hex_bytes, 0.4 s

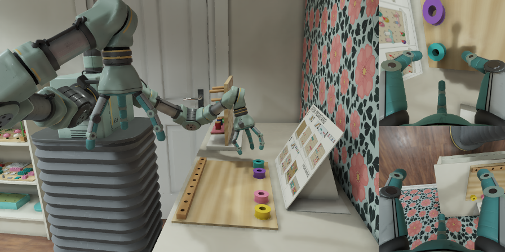R -148 179 618, 0 100 0, 72 0 70, 142, tips 0 -82 147, 71 41 147, -71 41 147. L 247 445 1209, 23 94 -25, -95 16 -27, 87, tips 0 52 146, 45 -26 146, -45 -26 146. Base. Camera 530, -1 26 96, 100 5 0

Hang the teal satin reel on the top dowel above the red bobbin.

7FB7FF8048008008000008008008008008008008008008008D578995E6A355C81562A800800800800800800800800800800800800
